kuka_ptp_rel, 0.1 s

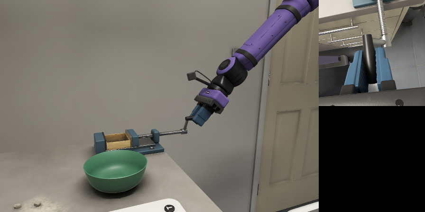R joints 21 50 50 119 13 14 -89, 727 211 990, -1 65 -76, 100 0 -1, 15. Camera 129 556 1176, 92 -34 -21, -34 -94 0

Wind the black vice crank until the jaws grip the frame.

PTP_REL {A1 -1.08, A2 1.83, A3 -1.31, A4 -3.27, A5 -0.88, A6 1.43, A7 -0.09}
GRIP(9.3)
